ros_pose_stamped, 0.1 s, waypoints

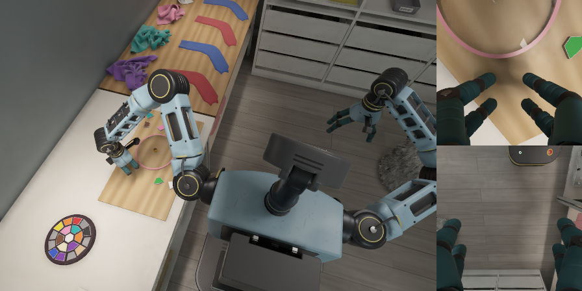R 412 -212 1091, 0 0 -100, 0 100 0, 112, tips 19 -66 131, 19 66 131, -19 66 131, -19 -66 131. L 159 559 857, 8 -4 -100, -54 -84 0, 31, tips 19 24 131, 19 -24 131, -19 -24 131, -19 24 131. Base. Camera -174 102 1791, 49 12 -86, 28 -96 2
right_pose: {position: {x: 0.4121, y: -0.2121, z: 1.0906}, orientation: {x: 0.000, y: -1.000, z: 0.001, w: 0.001}}
right_gripper: {position: 0.1117}
right_thumb: {thumb_x: 0.0186, thumb_y: -0.0658, thumb_z: 0.1312}
right_index: {index_x: 0.0186, index_y: 0.0657, index_z: 0.1312}
right_middle: {middle_x: -0.0186, middle_y: 0.0657, middle_z: 0.1312}
right_ring: {ring_x: -0.0186, ring_y: -0.0657, ring_z: 0.1312}
left_pose: {position: {x: 0.1586, y: 0.5590, z: 0.8569}, orientation: {x: 0.958, y: -0.283, z: 0.043, w: 0.011}}
left_gripper: {position: 0.0309}
left_thumb: {thumb_x: 0.0186, thumb_y: 0.0235, thumb_z: 0.1312}
left_index: {index_x: 0.0186, index_y: -0.0236, index_z: 0.1312}
left_middle: {middle_x: -0.0186, middle_y: -0.0236, middle_z: 0.1307}
left_ring: {ring_x: -0.0186, ring_y: 0.0238, ring_z: 0.1308}
base: {forward: 0.0000, left: 0.0000, turn_left: 0.000}

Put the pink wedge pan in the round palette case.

right_pose: {position: {x: 0.4122, y: -0.2120, z: 1.0906}, orientation: {x: 0.000, y: -1.000, z: 0.000, w: 0.001}}
left_pose: {position: {x: 0.2118, y: 0.5509, z: 0.8564}, orientation: {x: 0.966, y: -0.254, z: 0.048, w: 0.009}}
left_thumb: {thumb_x: 0.0186, thumb_y: 0.0237, thumb_z: 0.1313}
left_index: {index_x: 0.0186, index_y: -0.0231, index_z: 0.1316}
left_middle: {middle_x: -0.0186, middle_y: -0.0234, middle_z: 0.1307}
base: {forward: 0.0005, left: 0.0002, turn_left: 0.001}
